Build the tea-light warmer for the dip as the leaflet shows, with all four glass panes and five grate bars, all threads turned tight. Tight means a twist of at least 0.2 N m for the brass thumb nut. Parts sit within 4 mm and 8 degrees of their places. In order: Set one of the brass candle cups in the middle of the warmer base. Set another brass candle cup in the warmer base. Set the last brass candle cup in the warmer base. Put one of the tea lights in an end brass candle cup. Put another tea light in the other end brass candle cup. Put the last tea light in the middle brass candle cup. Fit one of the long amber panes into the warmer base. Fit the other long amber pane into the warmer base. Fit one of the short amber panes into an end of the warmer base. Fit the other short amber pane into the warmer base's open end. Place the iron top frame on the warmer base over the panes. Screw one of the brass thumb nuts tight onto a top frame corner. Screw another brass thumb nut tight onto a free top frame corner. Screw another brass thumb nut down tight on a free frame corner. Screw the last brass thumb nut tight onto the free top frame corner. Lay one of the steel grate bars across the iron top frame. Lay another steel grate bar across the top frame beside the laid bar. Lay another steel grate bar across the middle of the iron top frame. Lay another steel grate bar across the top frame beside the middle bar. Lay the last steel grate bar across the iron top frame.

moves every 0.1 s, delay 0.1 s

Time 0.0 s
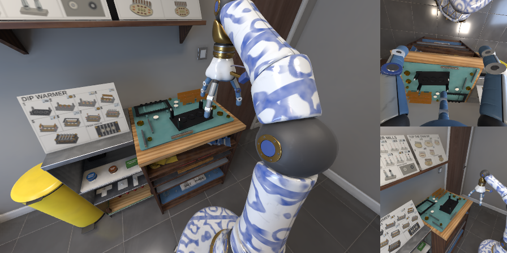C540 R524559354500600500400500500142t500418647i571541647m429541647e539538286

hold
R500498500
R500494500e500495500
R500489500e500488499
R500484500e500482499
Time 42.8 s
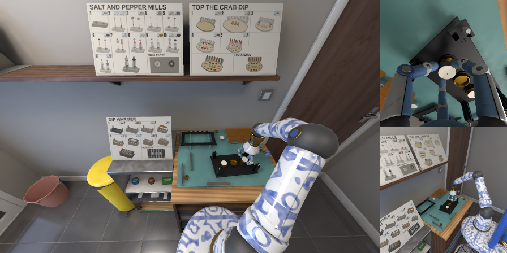C540 R591674373499600500410499457033t500479643i523510645m475510645e579562309

R499509499
hold
hold
hold
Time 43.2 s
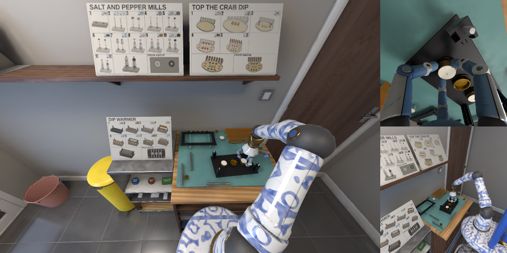C540 R590677373499600499410498457033t500479643i523510645m475510645e580564310

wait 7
Rt500499500i492499497m509499497
Rt500493502i498503500m503502499
Rt500483503i509509501m493508501
Rt500479503i514512502m488511501
Ri515512502m487511501
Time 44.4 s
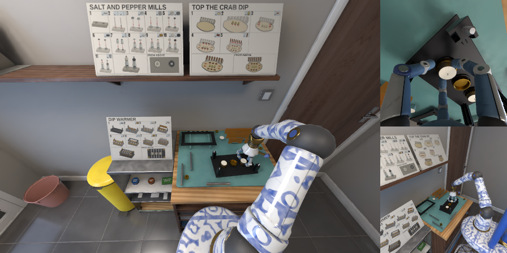C540 R590677373499600499410498457052t500464646i529516646m470516646e580564310

Ri509506500m491506500
Ri504502500m496502500
hold
R500497500
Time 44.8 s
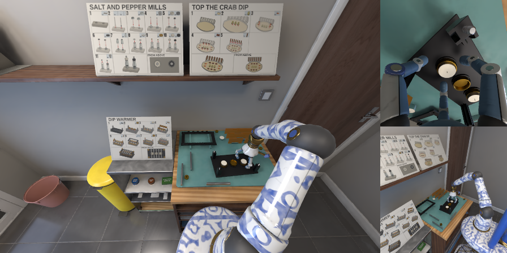C540 R590677373499600499410498457071t500457647i538522646m462522646e580564310

R500488501m501500500
R499477503
R497466508501499500500
R493460514501498500500
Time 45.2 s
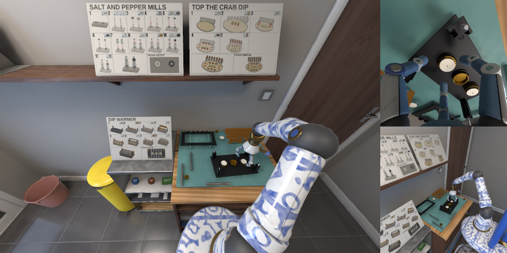C540 R590670373499600499410498457071t500456647i538522647m462522646e579562309

R489461523501497500500
R485467532501496499500
R483474539502495499500
R480480543502494499500
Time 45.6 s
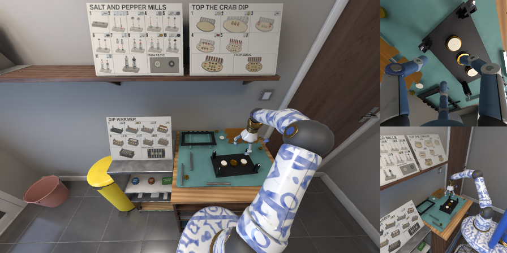C540 R585655385500600501412500453071t500456647i538522647m462522646e574560309

R479484545502494499500
R478488548503494499500
R478492548504493499500
R477497548503493499500
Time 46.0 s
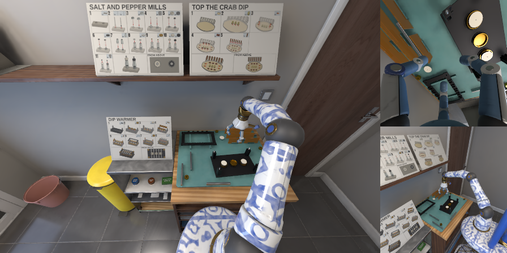C540 R575648407501600505417503444071t500456647i538522647m462522646e568571324

R478507547503494499500
R480519544503494498500
R484533536503495498500
R488544527503497499500
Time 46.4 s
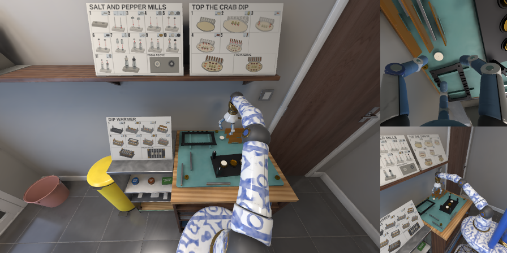C540 R567655425502600507423506437071t500456647i538522647m462522646e559591339

R493550517502498499500
R497548510
R499538505
R500526502
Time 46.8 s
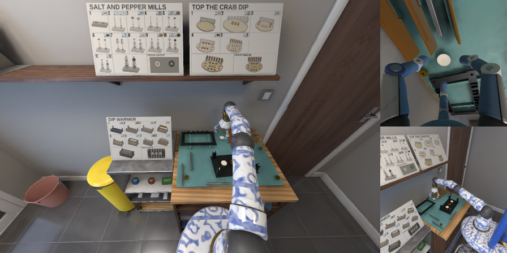C540 R565674429502600509424507436071t500456647i538522647m462522646e556605343

R500513501
R500504501501500500500
R500500500
hold
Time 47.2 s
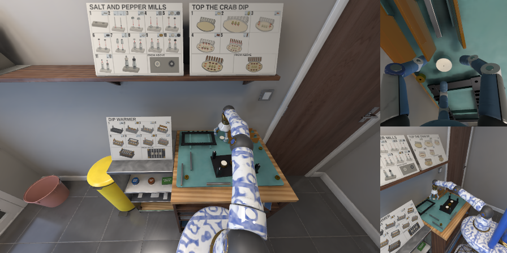C540 R565677430502600509424508436071t500456647i538522647m462522646e556606344

hold
R501505500t500504500i497498500m503498500
R501509500t500510500i492495500m508495500
R501510500501500500500t500512500i490494500m510494500
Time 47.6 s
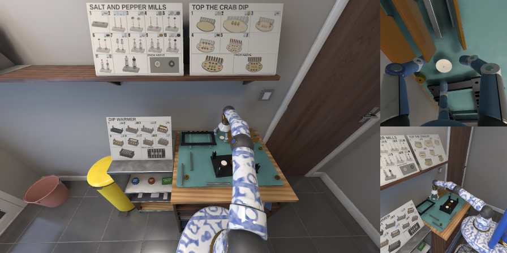C540 R565679430502600509424508436068t500458647i537521647m463521646e556606344

R501508500t500513500i489494500m510494500
R501504500t500513500i489494500m510494500
Rt500511500i489494500m510494500
Rt500506500i495497500m509495500
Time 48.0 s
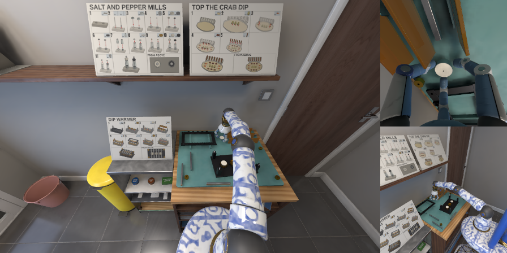C540 R566681430502599510424508436039t500474647i525514647m475514647e557606343

Rt500501500i495497500m501499500
Rt500506497i494497497m506497497
R500498500t500511495i487493494m512493494
R500490500t500515493i483490491m518490491
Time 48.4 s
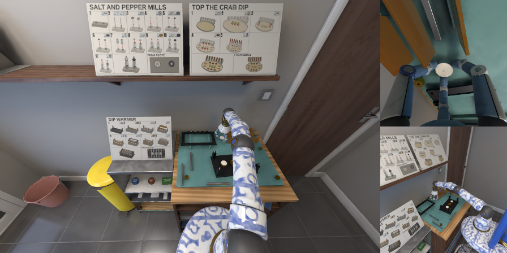C540 R566681430502599510424508436033t500477647i522512647m477513647e557606343

R500480498
R501471492
R502468485500501500500t500513495
R503470474
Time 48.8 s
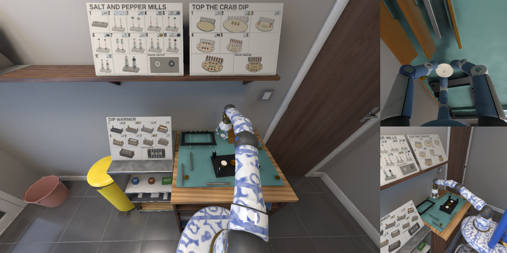C540 R566672428502599511424509436031t500478646i521512646m478513646e558600342

R505476464499502500500
R506485456499502500500
R506494451499502500500e517456466
R506501447499502500500
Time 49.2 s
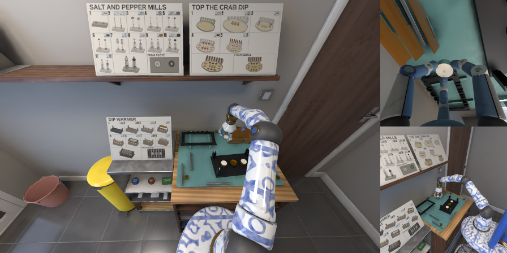C540 R568664412503599511422510438031t500478646i521512646m478513646e565577330

R507505445499502501500
R507507445499502501500
R506508445499502501500
R506508448499502500500
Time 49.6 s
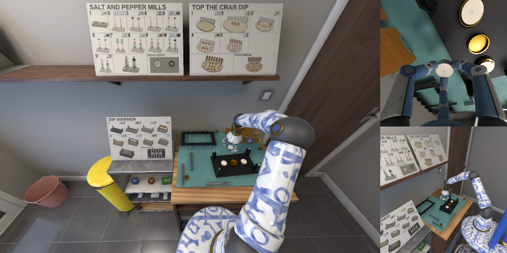C540 R570666389503599511420509441031t500478646i521512646m478513646e569562315

R506509453499502500500
R504512466
R503513480
R501509492
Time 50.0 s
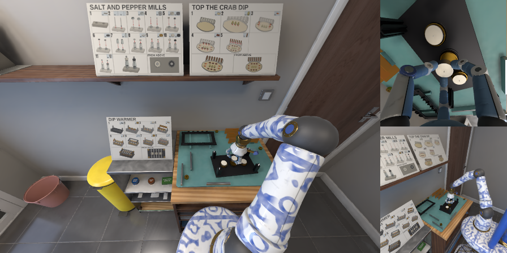C540 R572671372504599511419509442031t500478646i521512646m478513646e569554306

hold
hold
hold
R500504500
R500507499
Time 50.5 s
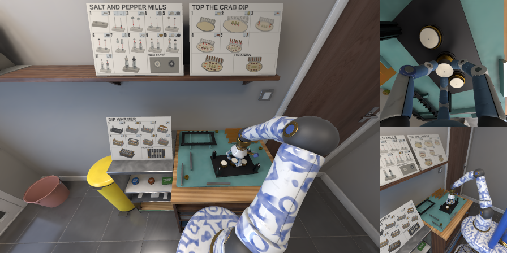C540 R572672371504599510419509442031t500478646i521512646m478513646e569554305

R500508499
R500508500
hold
hold
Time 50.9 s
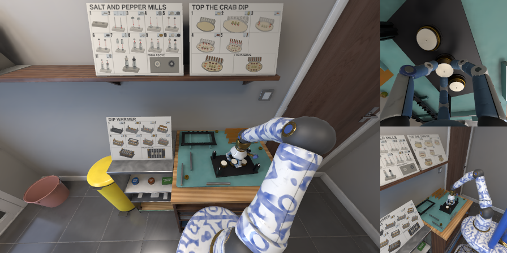C540 R572676370503599510419509442031t500478646i521512646m478513646e570555307

hold
hold
R500500500t500509496i487493494m513492494
Rt500503499i495498499m504497499
Rt500499500i501500500m499500500
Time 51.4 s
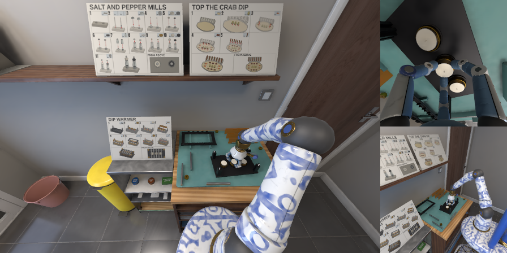C540 R572676370504599510419509442031t500478646i521512646m478513646e570555307

Rt500499500i501501500m499501500
Rt500498500i502501500m499501500
Rt500498500i502501500m499501500
Rt500494500i504502500m496502500
Ri503501500m497502500
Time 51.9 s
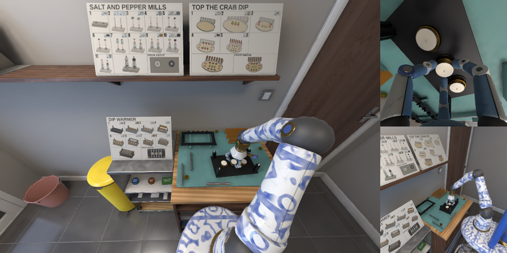C540 R572676370503599510419509442037t500475647i523514647m476514647e570555307

Rm499501500
hold
R500499500500501500500m501499500
R501492504500502500500
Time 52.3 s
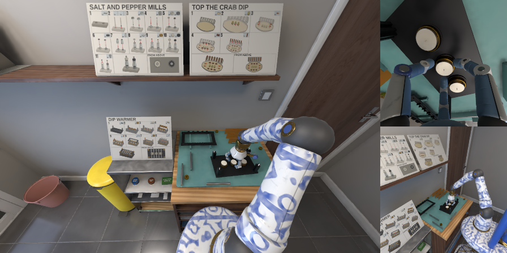C540 R572676370504599510419509442044t500470647i526515647m474516647e570555307

R504485509501505500500
R509486519502510501500
R514489528503515501500
R516493533503517501500
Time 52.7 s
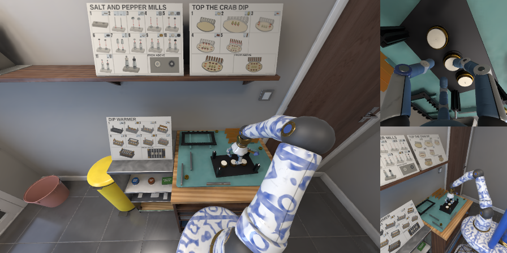C540 R575671376504599512413509452043t500470647i526515647m474515647e570555307

R516494534503518501500
R516495533504518501500
R516495533504518501500
R516495533504517502500
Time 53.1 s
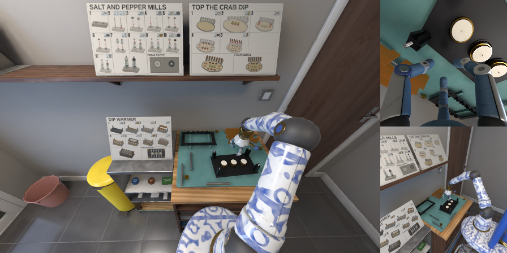C540 R582668390506599515403509476043t500470647i526515647m474515647e570560313

R516495534505517502500
R516495533505518501500
R516494533505518501500
R516495534505517502500
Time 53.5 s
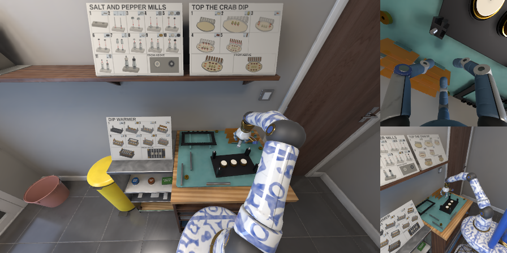C540 R589666405507598519400507503043t500470647i526515647m474515647e571568320

R516495534505517502500
R516495533505517502500
R515496534505517503500
R516500533505517503500
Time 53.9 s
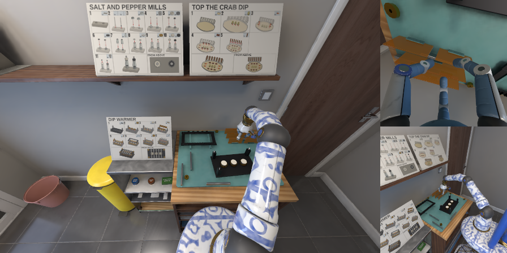C540 R596664419509597522404502528043t500470647i526515647m474515647e571579328

R515504532505516502500
R511511522504512501500
R506515513502507501500
R503511505
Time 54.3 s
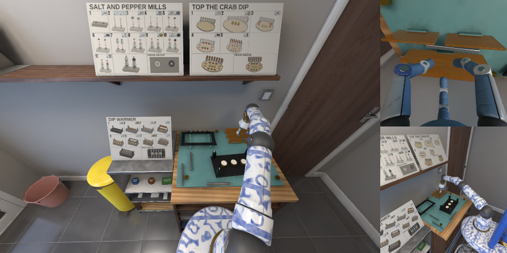C540 R602667430510596525412497547043t500470647i526515647m474515647e570596337

hold
R500500500501500499500
hold
hold
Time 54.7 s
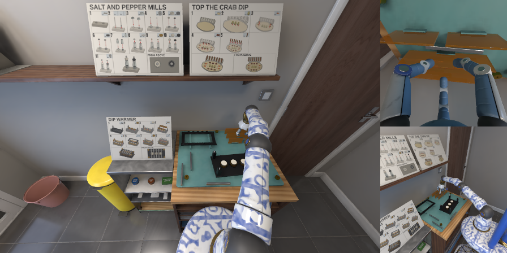C540 R602669431511596526412497548043t500470647i526515647m474515647e569600338

R501505501t500503500i497498500m503498500
R501511502500499501500t500509500i495497500m505497500
R500514502t500505500i495497500
R500513502500500500500t500505500i494497500m505497500
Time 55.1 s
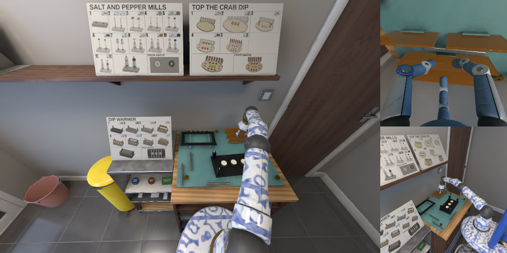C540 R602672431510596526412496547035t500475647i523513647m477513647e569602338

R500508501t500504500i494497500m505497500
Rt500503499i496498498m503498498
Rt500508497i491495496m509495496
Rt500502499i497499499m503499499
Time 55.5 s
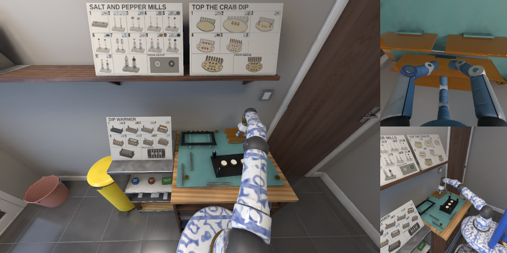C540 R602675432510596526412497548021t500481646i516509645m483509645e569605339

Rt500500501i500500501m499501501
Rt500501502i499500502m500500502
Ri498499501m502499501
Rt500505500i497498500
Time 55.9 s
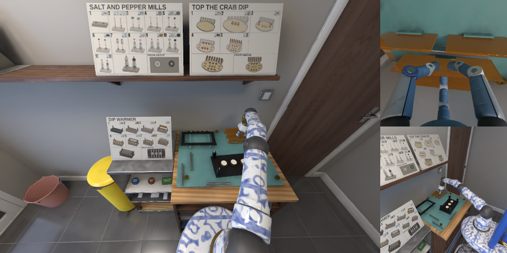C540 R602675432510596526412497548019t500483647i515508646m484509646e569605339

Rt500505500i496498500m504498500
Rt500505500i496498500m504498500
Rt500505500i496498500m504498500
Rt500505500i496497500m504497500
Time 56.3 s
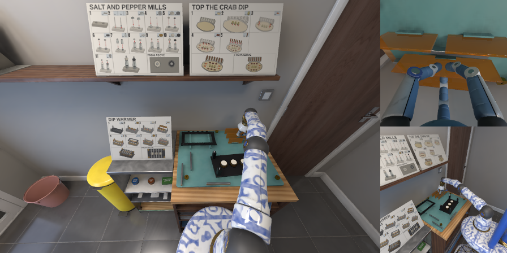C540 R602675432510596526412497548009t500488647i511506647m488507647e569605339

Rt500506500i495497500m499500500
Rt500506499m500500499
Rt500504499i496498499m502498499
Rt500508495i490495494m513492494
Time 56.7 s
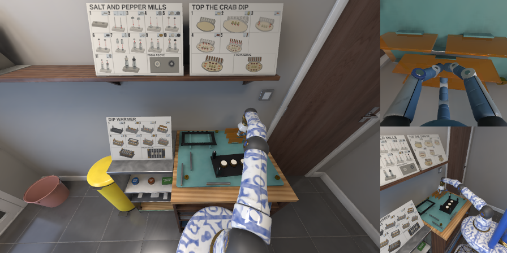C540 R602675432510596526412497548004t500493648i508504648m487508647e569605339

Rt500514491i482490487m521487487
Rt500519487i476487481m527484481
hold
hold
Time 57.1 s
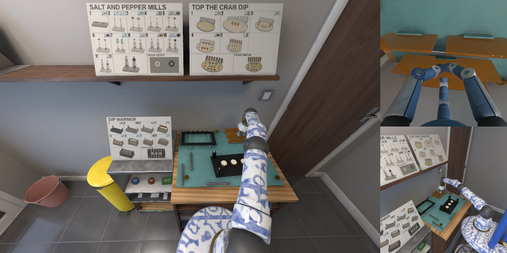C540 R602675431510596526412497548001t500493646i506502646m490506647e569605339

R500498501
R500490501
R500480501
R497471495
